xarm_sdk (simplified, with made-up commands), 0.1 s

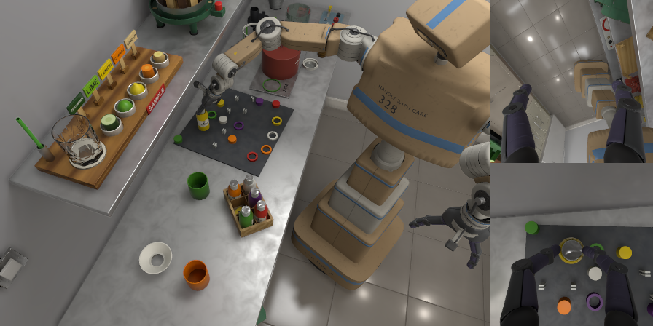R 381 -719 135, 15 -48 -86, -96 -29 0, 34, tips 0 -25 146, 0 25 146. L 455 279 443, 0 0 -100, 0 -100 0, 126, tips 0 75 146, 0 -74 147. Base. Camera 1007 155 1260, -40 -39 -83, -69 73 -1
right.set_servo_cartesian([381.3, -718.8, 135.1, 180.0, -30.2, -73.0])
right.set_gripper_position(230)
right.move_thumb(0.0, -25.3, 146.2)
right.move_index(0.0, 25.5, 146.2)
left.set_servo_cartesian([454.5, 278.9, 442.9, -179.9, 0.1, 0.0])
left.set_gripper_position(850)
left.move_thumb(0.0, 74.6, 146.0)
left.move_index(0.0, -74.1, 146.5)
base.move(0.0, 0.0, 0.0)

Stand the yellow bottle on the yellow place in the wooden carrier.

right.set_servo_cartesian([381.5, -718.9, 135.1, 180.0, -30.2, -73.0])
right.set_gripper_position(181)
right.move_thumb(0.0, -20.3, 146.2)
right.move_index(0.0, 21.5, 146.2)
left.set_servo_cartesian([454.6, 278.7, 443.0, -179.9, 0.1, 0.0])
